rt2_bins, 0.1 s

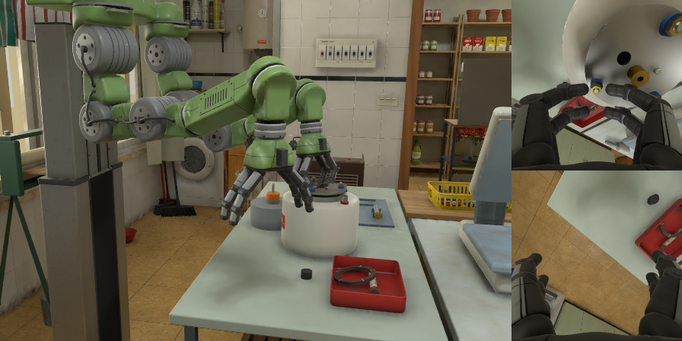R 506 -376 229, 0 1 -100, 76 66 0, 126, tips 19 -85 140, 18 85 140, -18 85 140, -18 -85 140. L 576 2 188, 14 -13 -98, 69 72 0, 21, tips 19 19 131, 18 -18 131, -18 -18 131, -18 18 130. Base. Camera 646 -1236 503, -19 96 -21, 98 19 1

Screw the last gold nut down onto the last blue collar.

0 128 128 128 128 128 128 0 128 128 128 128 128 128 128 128 128 128 128 128 129 131 128 128 128 169 212 128 128 128 128 128 128 128 128 128 128 128 128 128 128 128
